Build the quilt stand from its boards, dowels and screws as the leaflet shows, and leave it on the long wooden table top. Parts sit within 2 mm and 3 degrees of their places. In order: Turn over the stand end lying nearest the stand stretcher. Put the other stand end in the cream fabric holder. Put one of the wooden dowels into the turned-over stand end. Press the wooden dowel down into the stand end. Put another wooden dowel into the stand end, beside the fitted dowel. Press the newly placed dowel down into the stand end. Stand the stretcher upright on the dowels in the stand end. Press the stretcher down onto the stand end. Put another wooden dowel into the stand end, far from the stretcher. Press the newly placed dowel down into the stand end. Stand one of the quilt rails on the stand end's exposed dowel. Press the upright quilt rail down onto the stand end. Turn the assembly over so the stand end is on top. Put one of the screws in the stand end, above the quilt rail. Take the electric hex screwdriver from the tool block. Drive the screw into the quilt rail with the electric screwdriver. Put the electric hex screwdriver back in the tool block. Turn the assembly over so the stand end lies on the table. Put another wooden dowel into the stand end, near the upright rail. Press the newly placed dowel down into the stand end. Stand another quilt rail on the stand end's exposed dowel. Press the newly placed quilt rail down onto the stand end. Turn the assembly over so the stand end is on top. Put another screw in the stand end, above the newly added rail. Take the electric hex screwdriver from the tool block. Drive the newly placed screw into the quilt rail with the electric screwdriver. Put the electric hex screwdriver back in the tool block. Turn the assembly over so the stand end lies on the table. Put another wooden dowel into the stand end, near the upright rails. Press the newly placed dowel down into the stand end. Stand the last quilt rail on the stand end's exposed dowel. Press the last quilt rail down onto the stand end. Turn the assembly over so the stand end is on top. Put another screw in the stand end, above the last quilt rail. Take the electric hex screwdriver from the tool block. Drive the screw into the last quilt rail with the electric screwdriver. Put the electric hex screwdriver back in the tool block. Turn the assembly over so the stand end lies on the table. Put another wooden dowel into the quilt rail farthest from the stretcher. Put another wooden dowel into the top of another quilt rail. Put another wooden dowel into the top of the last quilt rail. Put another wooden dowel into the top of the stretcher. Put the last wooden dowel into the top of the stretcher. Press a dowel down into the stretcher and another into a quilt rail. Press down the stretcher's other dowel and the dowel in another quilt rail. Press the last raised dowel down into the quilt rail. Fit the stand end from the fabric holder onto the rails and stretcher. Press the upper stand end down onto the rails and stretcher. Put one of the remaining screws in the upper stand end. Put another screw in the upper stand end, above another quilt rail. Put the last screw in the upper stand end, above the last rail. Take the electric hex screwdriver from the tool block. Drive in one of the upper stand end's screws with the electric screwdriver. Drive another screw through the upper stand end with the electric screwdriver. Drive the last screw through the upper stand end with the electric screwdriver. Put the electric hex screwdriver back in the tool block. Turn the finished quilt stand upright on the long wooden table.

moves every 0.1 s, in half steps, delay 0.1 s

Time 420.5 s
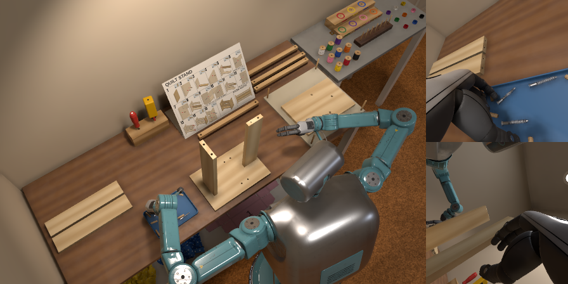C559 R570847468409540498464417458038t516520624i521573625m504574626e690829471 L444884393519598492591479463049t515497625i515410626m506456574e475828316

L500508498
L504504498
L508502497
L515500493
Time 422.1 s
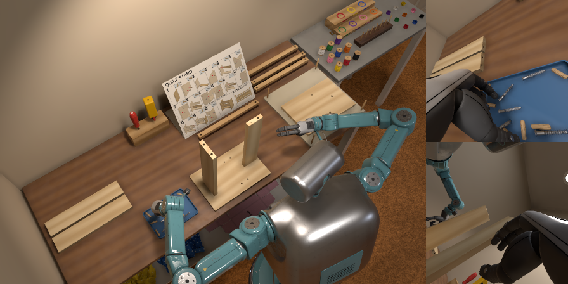C559 R570847468409540498464417458038t516520624i521573625m504574626e690829471 L451878390519598492590479463049t515497625i515410626m506456574e478825312

L500496500
hold
hold
hold
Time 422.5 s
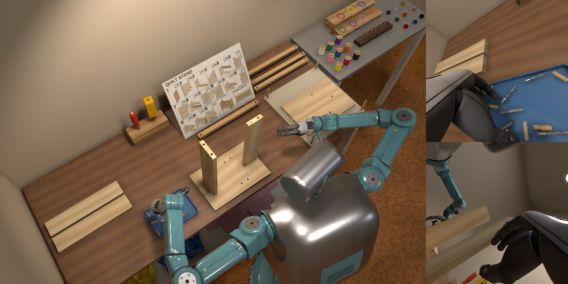C559 R570847468409540498464417458038t516520624i521573625m504574626e690829471 L451877390519598492590479463049t515497625i515410626m506456574e478825312

hold
hold
hold
hold
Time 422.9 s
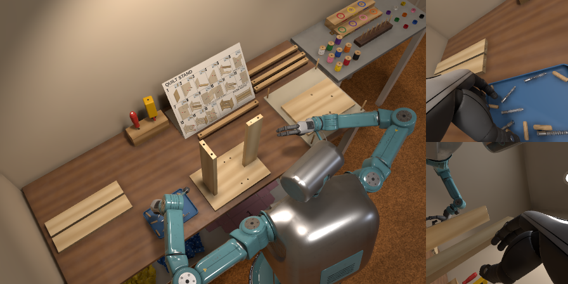C559 R570847468409540498464417458038t516520624i521573625m504574626e690829471 L450877390519598492590479463049t515497625i515410626m506456574e478825312

R500496498 L500496500
R500484498e506512495 L500484498502500500500e502474496
R500466496e511514489 L500466498e504446496
R504452498e509500487 L500450496e504428498
R502446500502502500500e507490487 L500446500e502432500
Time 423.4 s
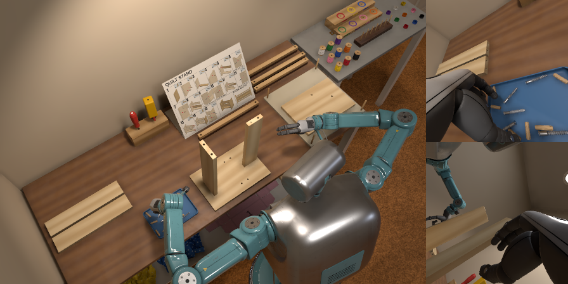C559 R570841467409540498464417458038t516520624i521573625m504574626e691830469 L451871390519598493591480463049t515497625i515410626m506456574e479816311

R500446502e503484488 L500446502e500442500
R500454500500500500500e499482490 L500454500e498450500
R500458500e497480492 L500458500e498452500
R498464502e497484492 L498464502e496454502
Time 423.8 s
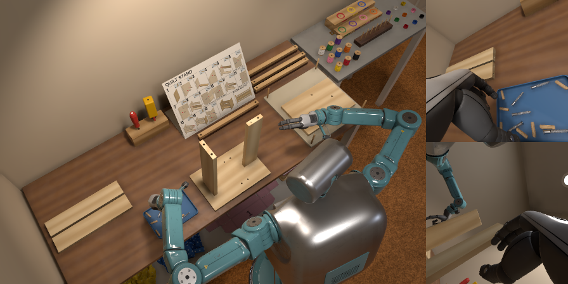C559 R570831467409540499464417458038t516520624i521573625m504574626e692826467 L451861390519598493590480463049t515497625i515410626m506456574e479805311

R498474504498500500500e495488492 L500474502e494456503
Re497500494 L500488502498500500500e496468506
R500500502
hold
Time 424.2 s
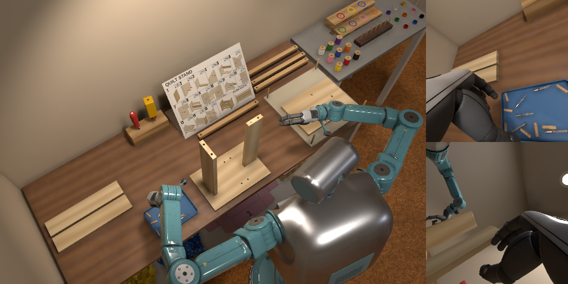C559 R570826468409541498464417458038t516520624i521573625m504574626e691826465 L451856390519598492590479463049t515497625i515410626m506456574e478798312

hold
L500498498
hold
B500503498
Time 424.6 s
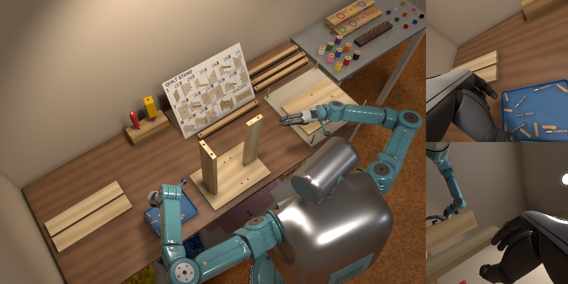C559 R570826468409541498464417458038t516520624i521573625m504574626e691826465 L450856390519598492590479463049t515497625i515410626m506456574e478798312

B498511491
B496523481
B495536470
B494547462
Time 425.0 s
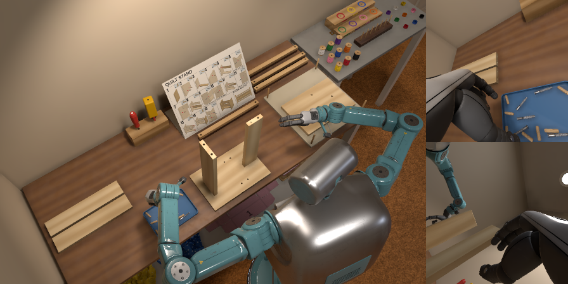C559 R569826465409540502462416460038t516520624i521573625m504574626e689826455 L447856392519598491589479459049t515497625i515410626m506456574e468798314

B494555455
B493560451
B493563449
B493562449
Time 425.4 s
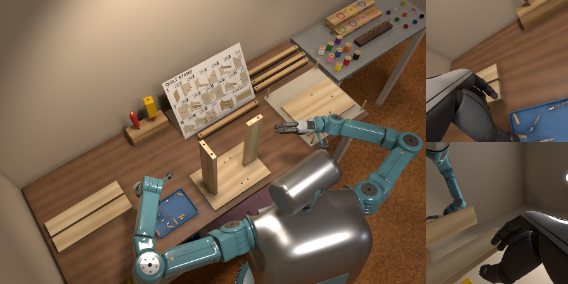C559 R563826457410540515457417466038t516520624i521573625m504574626e680826429 L432856401518598489582479447049t515497625i515410626m506456574e441798321

B494558452
B494552457
B495543464
B496532473
